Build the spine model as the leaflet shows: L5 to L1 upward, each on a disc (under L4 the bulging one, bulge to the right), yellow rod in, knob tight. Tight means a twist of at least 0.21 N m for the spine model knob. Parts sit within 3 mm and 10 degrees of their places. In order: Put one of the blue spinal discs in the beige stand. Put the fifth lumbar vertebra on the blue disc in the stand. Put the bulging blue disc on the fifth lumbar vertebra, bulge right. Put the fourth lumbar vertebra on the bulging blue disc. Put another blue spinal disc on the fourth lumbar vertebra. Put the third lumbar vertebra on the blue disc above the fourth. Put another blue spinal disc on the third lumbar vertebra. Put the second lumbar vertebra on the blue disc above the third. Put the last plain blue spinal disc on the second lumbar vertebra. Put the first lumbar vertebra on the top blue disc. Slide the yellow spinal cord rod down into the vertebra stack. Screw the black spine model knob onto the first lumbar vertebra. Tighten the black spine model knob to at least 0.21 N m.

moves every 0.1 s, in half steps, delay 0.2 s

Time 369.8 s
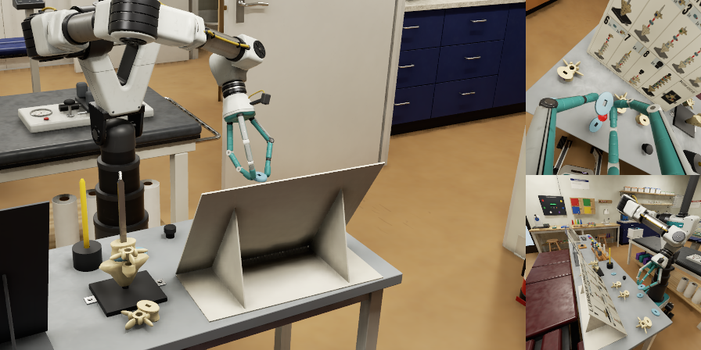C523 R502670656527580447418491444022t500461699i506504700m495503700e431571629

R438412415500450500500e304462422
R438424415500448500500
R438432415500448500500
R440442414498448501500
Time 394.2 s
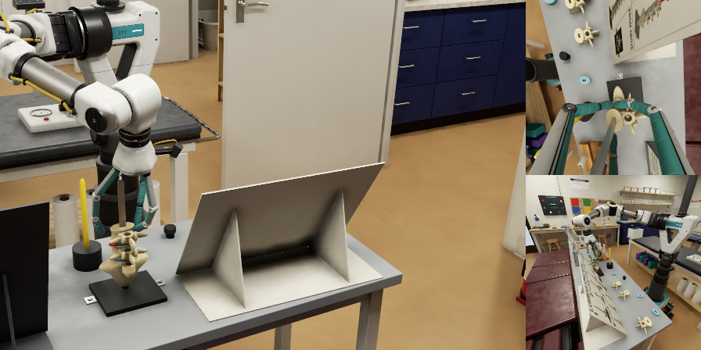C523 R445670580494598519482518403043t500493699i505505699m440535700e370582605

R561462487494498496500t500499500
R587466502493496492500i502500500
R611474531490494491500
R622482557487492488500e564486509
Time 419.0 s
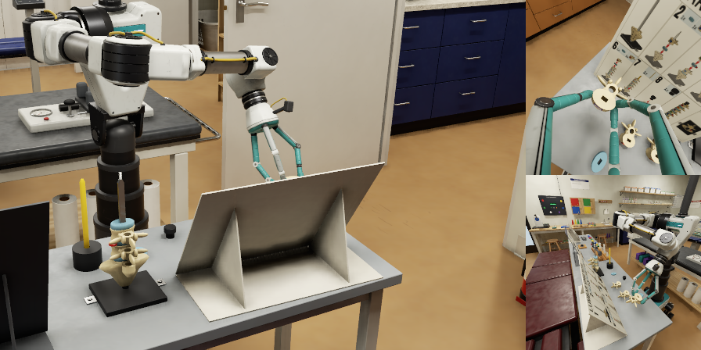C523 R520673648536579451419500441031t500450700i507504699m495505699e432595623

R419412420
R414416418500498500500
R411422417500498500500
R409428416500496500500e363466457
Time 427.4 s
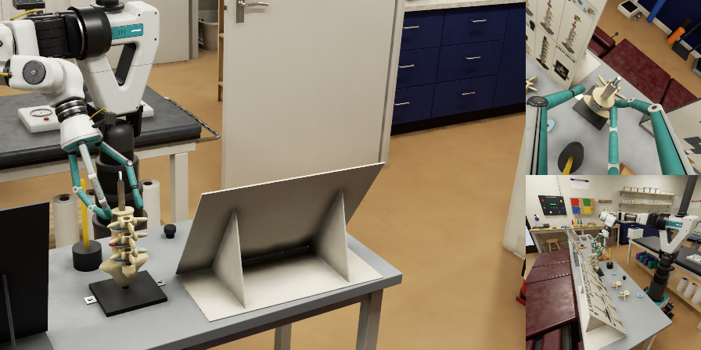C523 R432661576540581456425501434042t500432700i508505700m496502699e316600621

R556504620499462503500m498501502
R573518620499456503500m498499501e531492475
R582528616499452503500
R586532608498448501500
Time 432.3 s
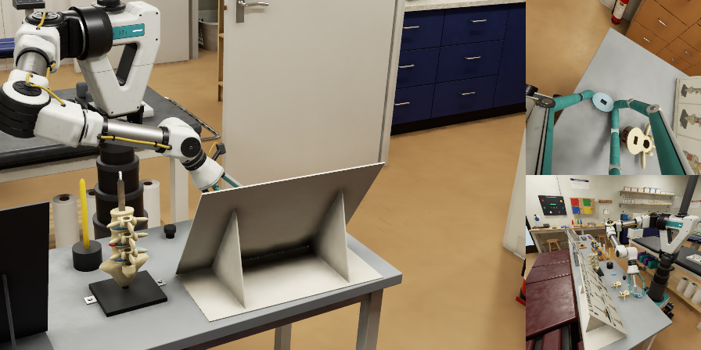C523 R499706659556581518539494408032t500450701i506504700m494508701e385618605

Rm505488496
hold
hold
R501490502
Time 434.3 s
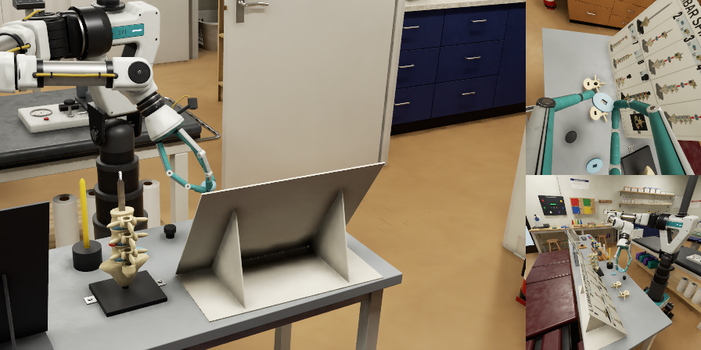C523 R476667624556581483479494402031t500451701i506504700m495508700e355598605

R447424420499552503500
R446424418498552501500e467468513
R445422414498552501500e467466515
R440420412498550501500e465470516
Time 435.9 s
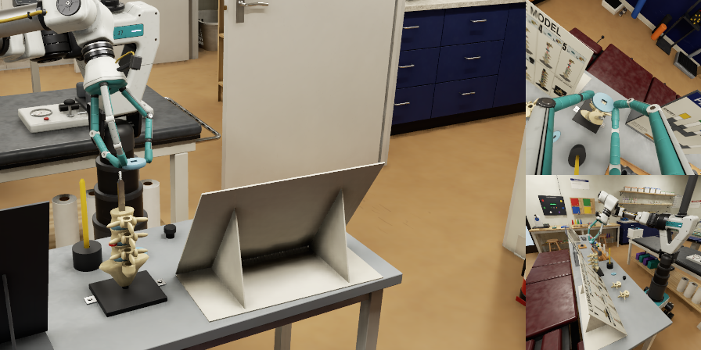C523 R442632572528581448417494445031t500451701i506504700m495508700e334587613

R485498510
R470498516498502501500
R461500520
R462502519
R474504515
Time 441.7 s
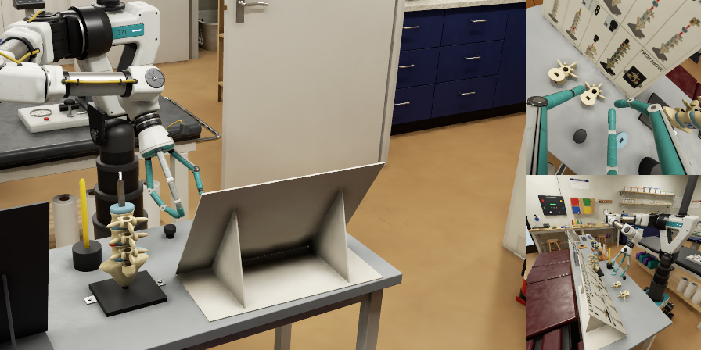C523 R465685622538581456426498433046t500432700i507504700m489503699e369603603

hold
hold
hold
hold
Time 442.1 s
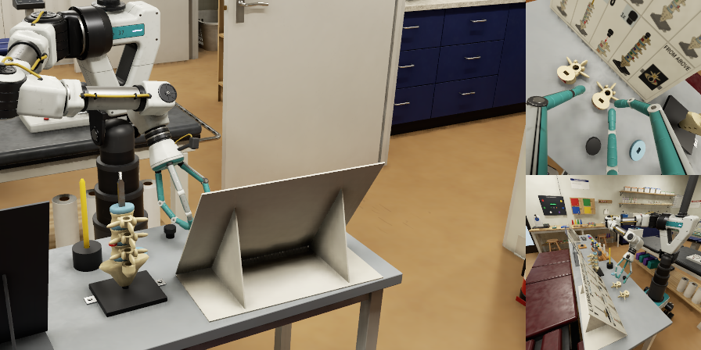C523 R469694626539581457427499431046t500432700i507504700m489503699e375608603

R501518497
R503536492
R503552490
R503554492
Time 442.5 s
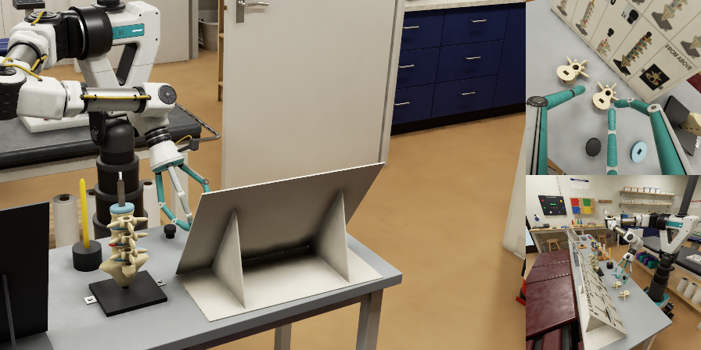C523 R469696626540581457427499431046t500432700i507504700m489503699e375610603

R501546497
R502534499
hold
R501508502
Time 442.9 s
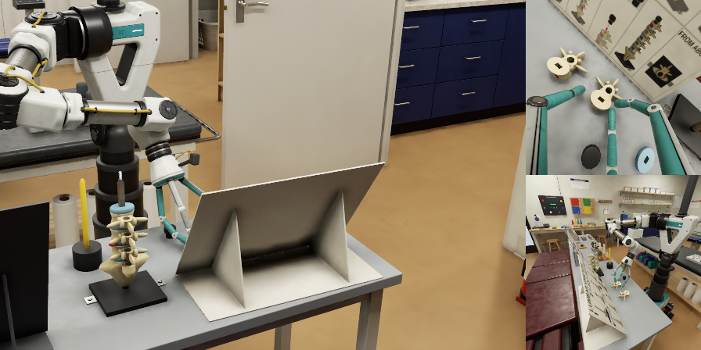C523 R470704624539581457427499431046t500432700i507504700m489503699e375614603

hold
hold
hold
Rt500509500i498499500m505500500
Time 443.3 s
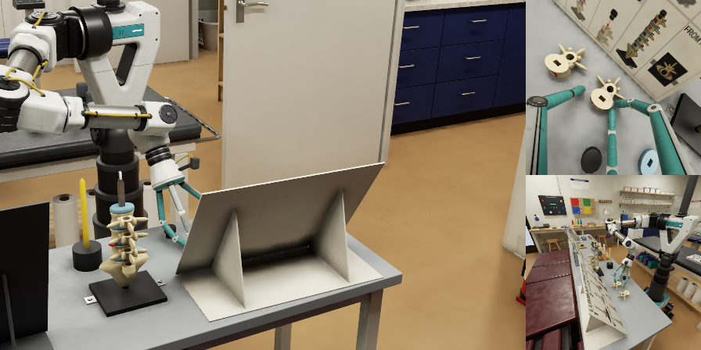C523 R470705624540581457427499431046t500432700i507504700m489503699e376615604

Rt500512501
Rt500512501
Rt500512500
Rt500512500
Rt500512499
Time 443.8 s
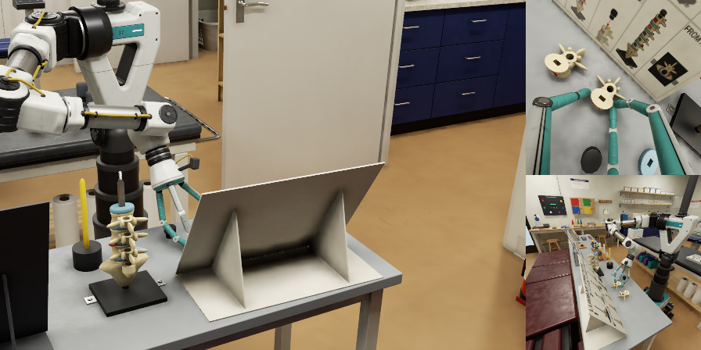C523 R470705624540581457427499431032t500446701i506503700m494503699e376615604

Rt500512499m501499500
Rt500512499i499498499m502497500
Rt500512499i498495498m502494499
Rt500512499i498492497m503491498
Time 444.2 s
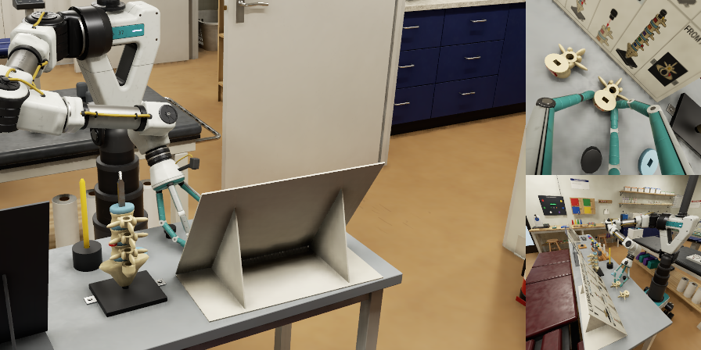C523 R470705624540581457427499431030t500453700i506506700m494506700e376615604

Ri497490497m504489497
Ri496489497m505488496
hold
hold
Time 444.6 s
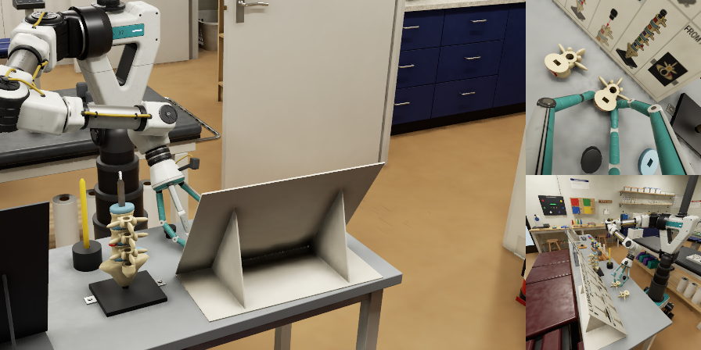C523 R470705624540581457427499431029t500453700i507505700m495506700e375615604

R501488504
R501476502
R498458501
R496440495501502502500
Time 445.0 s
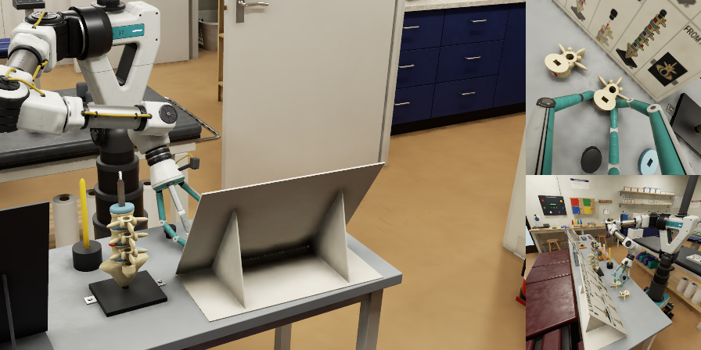C523 R470704624540581457427499431029t500452700i507504700m495504700e375615604

R489420483e466446496
R481402469
R473392453498502501500
R467386442500504500500
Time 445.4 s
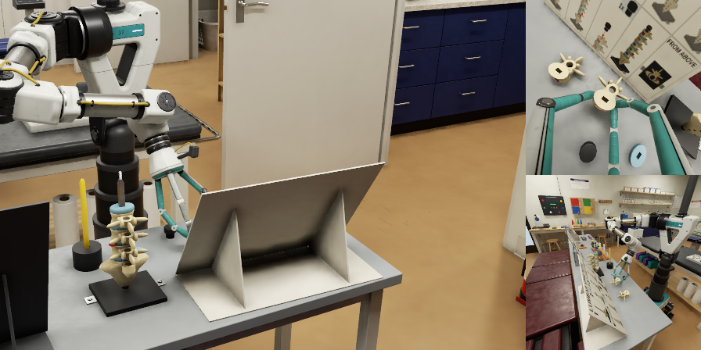C523 R469696623539582457427499432029t500452700i507504700m495504700e374611603

R461386434500504500500
R460388430500504500500
R459388428500504500500
R459388428500504500500e409460525
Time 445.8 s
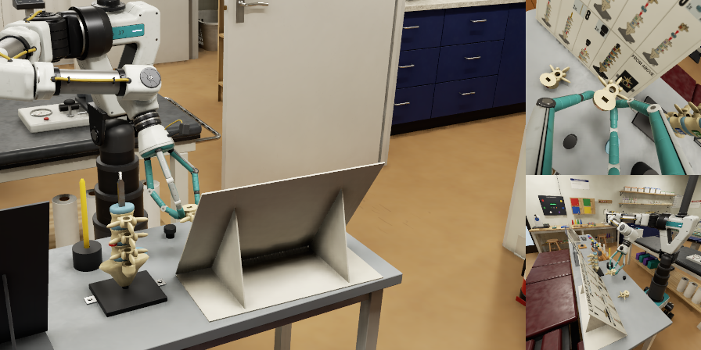C523 R463679613538582457426499433029t500452700i507504700m495504700e362601604

R461386427500506500500e415462525
R461386427e424468526
R461386429e433474526
R460386430498504501500e435480526
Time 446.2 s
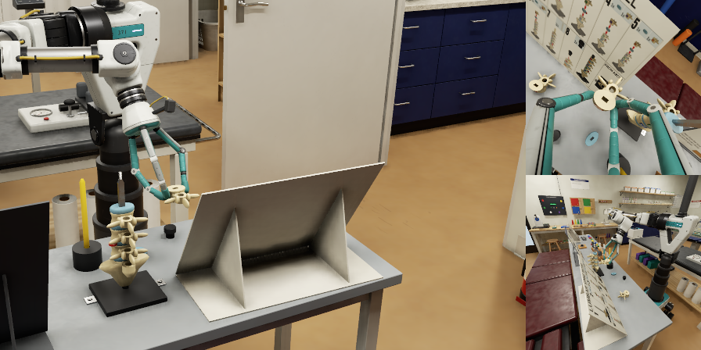C523 R457662601537582456424499435029t500452700i507504700m495504700e347594607

R459388428e441482525
R458392426499504498500
R457404424500504500500
R457418424
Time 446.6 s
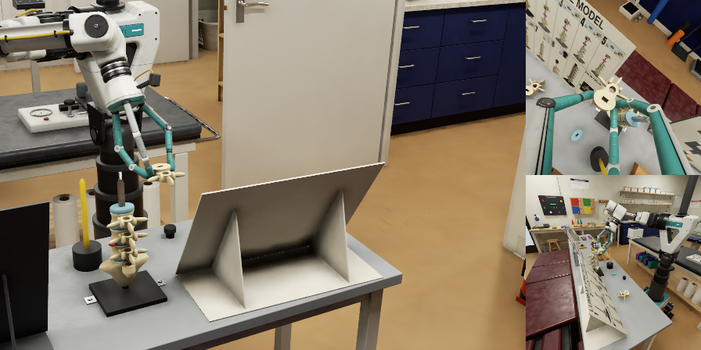C523 R450642588536582455423499436029t500452700i507504700m495504700e336589612

R460442432
R467466444
R477484464
hold
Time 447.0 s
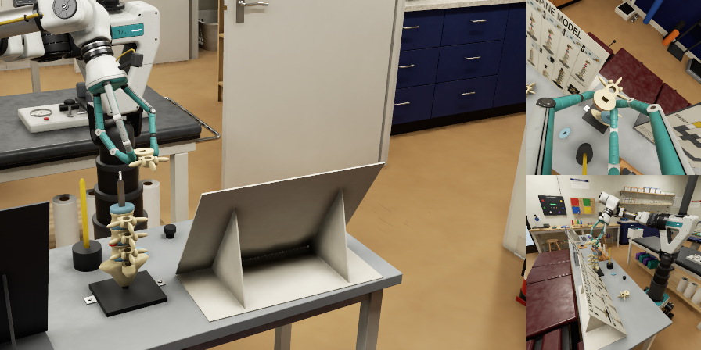C523 R443632576535582455422499437029t500452700i507504700m495504700e331589614

hold
R501496502
hold
hold
hold
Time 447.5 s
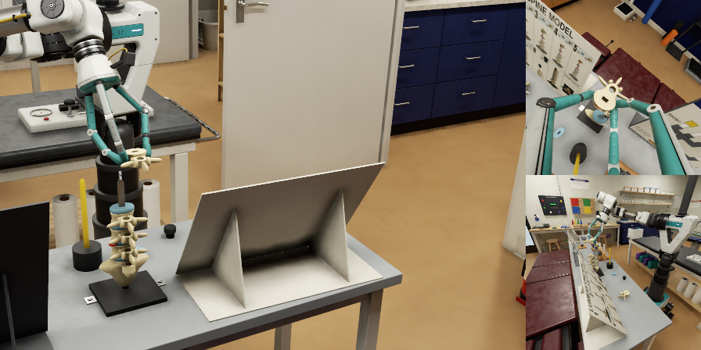C523 R442631574535582455422499437029t500452700i507504700m495504700e330589614

hold
hold
R501496504
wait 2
R485498506
R468498506502500499500
R458502508
R457502506504500500500
R470508505
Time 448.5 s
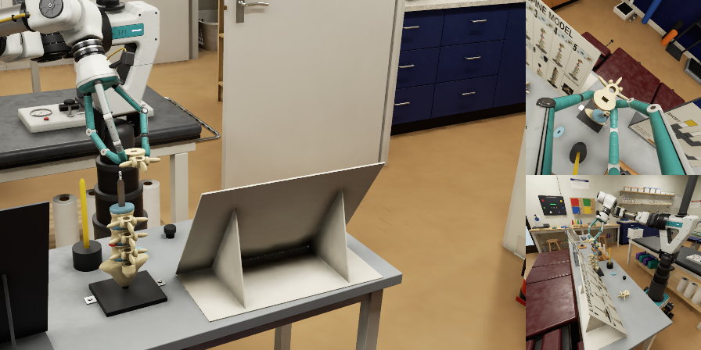C523 R440631574535582455422499437029t500452700i507504700m495504700e328589615

R483510505
R491512504
R495512504
R497512503
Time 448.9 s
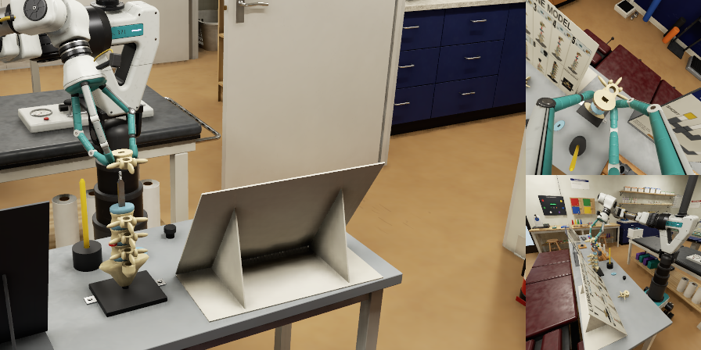C523 R435633574535583456422500437029t500452700i507504700m495504700e323591617

R500512504
R501510504
R501512504
R501516504
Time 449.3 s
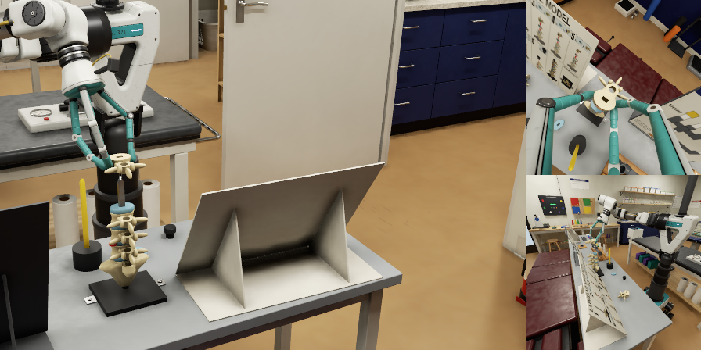C523 R434635575535583456422500437029t500452700i507504700m495504700e322592618

R501524504
R501528504
R499530503
R499530503
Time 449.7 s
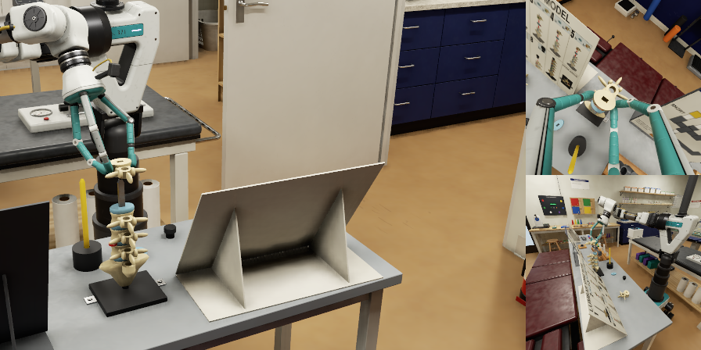C523 R434639575535583456422500437029t500452700i507504700m495504700e322594618

R499532503
R501544504
R501554504
R501552504e491510504
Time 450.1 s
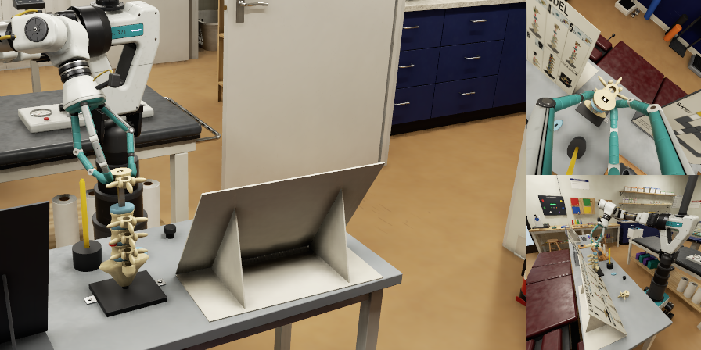C523 R434644574535583456422500437029t500452700i507504700m495504700e321595618

R500544504
R501530504
R501522504
hold
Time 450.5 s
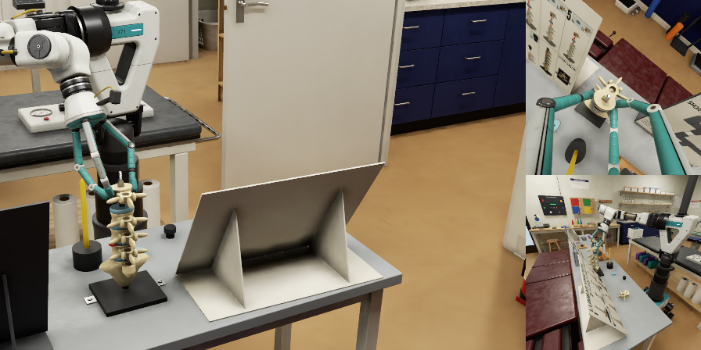C523 R434652575535583456422500437029t500452700i507504700m495504700e321596618

hold
hold
R500498504
hold
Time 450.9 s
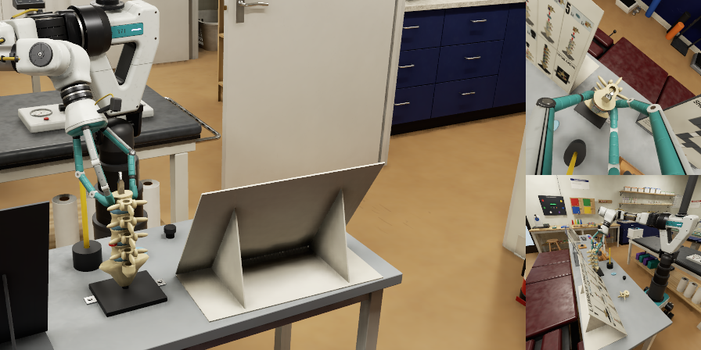C523 R434655575535583456422500437029t500452700i507504700m495504700e321597618

hold
Rt500488500i501501500m500500501
Ri502502499m500500501
Rt500488500m501500500
Rt500488499i502502499m501499499
Rt500489499i500500501m500499498
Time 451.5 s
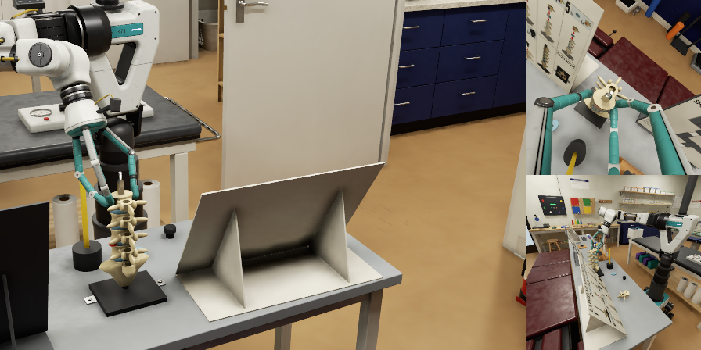C523 R434655575535583456422500437037t500442701i508505699m494505701e321597618

Rt500493499m500498498
Rm500497498
Rt500501500i499499500m501497499
Rm502496500
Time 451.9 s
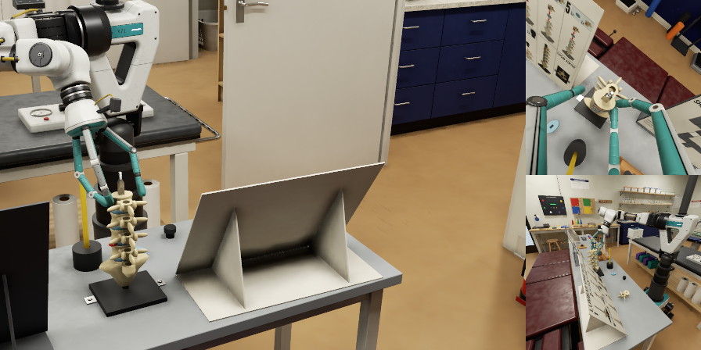C523 R434655575535583456422500437046t500431700i509506700m494505699e321597618

Rm502496501
Rm503496501
hold
hold
Rm502497498
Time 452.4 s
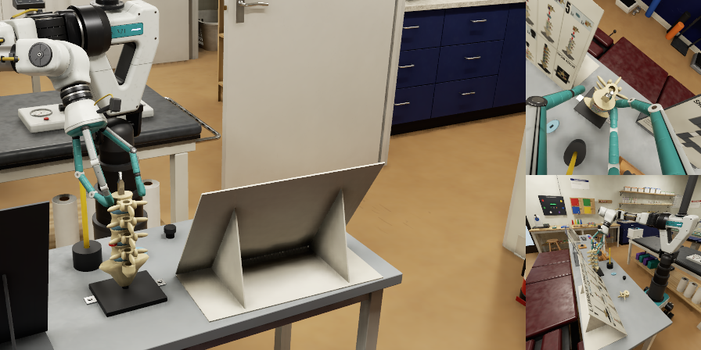C523 R434655575535583456422500437044t500432700i508505700m495504700e321597618

Rm501498498
R498492501m498499499
R494486500m498499499
R485478512m498499499
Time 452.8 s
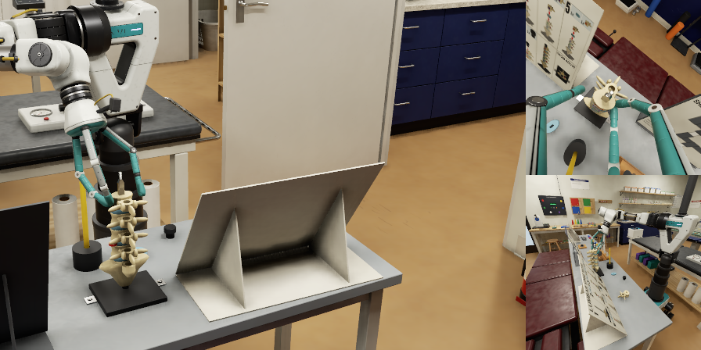C523 R434655575535583456422500437044t500432700i508505700m495504700e321597618

R478474532m500500499
R481482557498500501500t500501500m500501500
R493496574499502503500t500502500
R515524587497502503500t500503500
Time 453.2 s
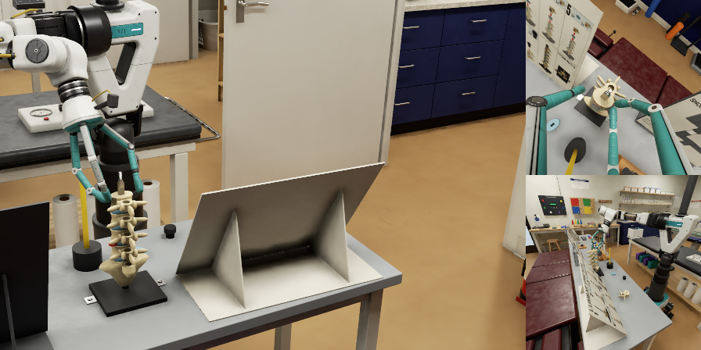C523 R432652576535583456422500437044t500432700i508505700m493504699e319597620

R535552589497504503500m499500501
R552580583495504504500e562496461
R557596574496504506500
R548604572496502506500
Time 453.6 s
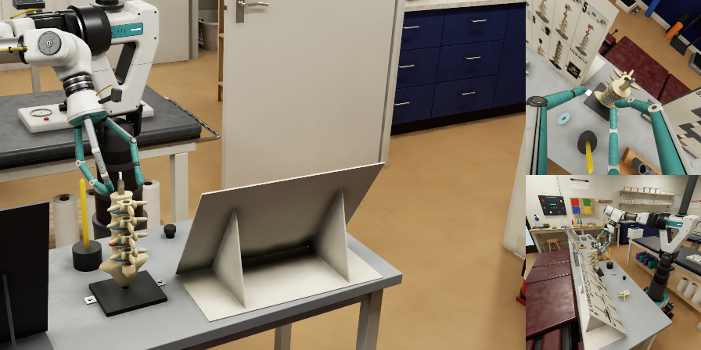C523 R433655587534583455421499438043t500434700i508505700m493504699e320597619

R530606576496502506500
R507604588495504504500
R492600594
R483594588497502503500
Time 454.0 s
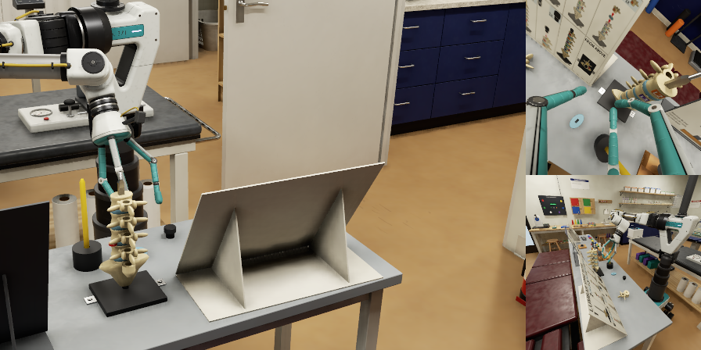C523 R440671598530582452420495440043t500435700i508505700m492504700e333597612

R481590576499502503500
R483578554e527534492
R487562533
R494540517
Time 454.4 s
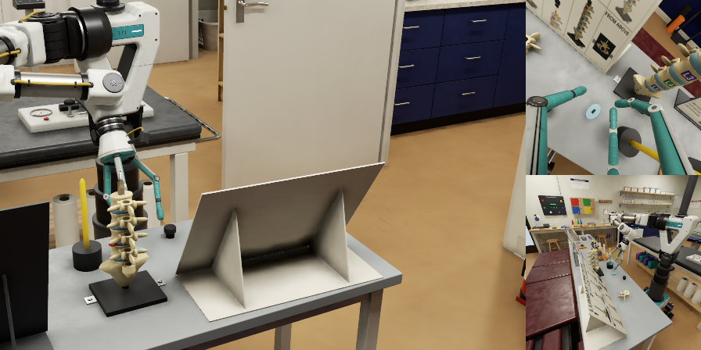C523 R438686612528582450420492441043t500435700i508505700m492504700e342603608

hold
hold
hold
hold
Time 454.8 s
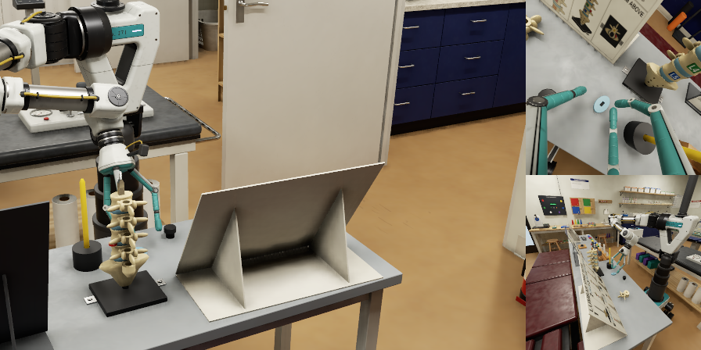C523 R437695615528582450419492441043t500435700i508505700m492504700e345607607

Rt500512501
hold
Rt500512500
Rt500507499
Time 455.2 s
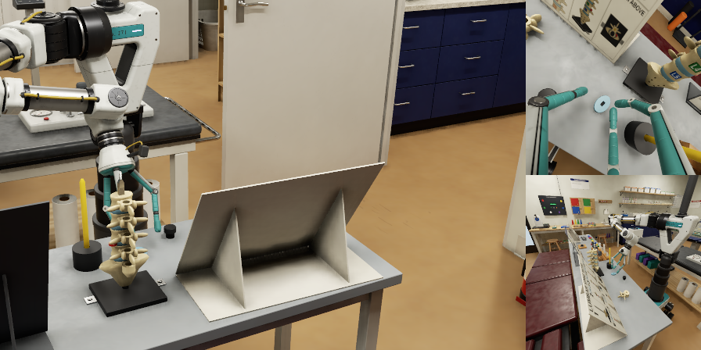C523 R437695616528582450419492441037t500444700i508505700m492504700e345607607

hold
hold
hold
hold
hold
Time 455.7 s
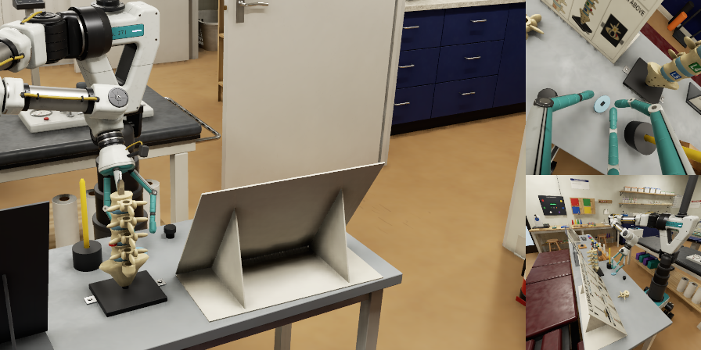C523 R437695615528582450419492441032t500451699i508505700m492504700e345607607

R499516496498500501500
R496536491
R496552489
R496554491
R499544496
R500532500
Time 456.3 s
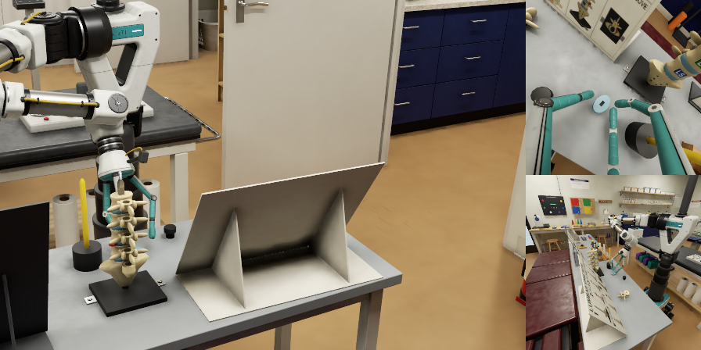C523 R436699614528582450419491442032t500451699i508505700m492504700e345609607

R501518502
hold
R501502502
hold
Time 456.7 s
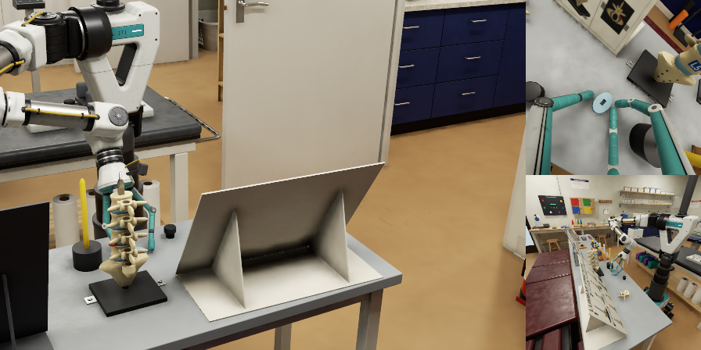C523 R436705613527582450419491442032t500451699i508505700m492504700e345612607

hold
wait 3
Rt500510500i498498500m502499500
Rt500511500
Rt500511500
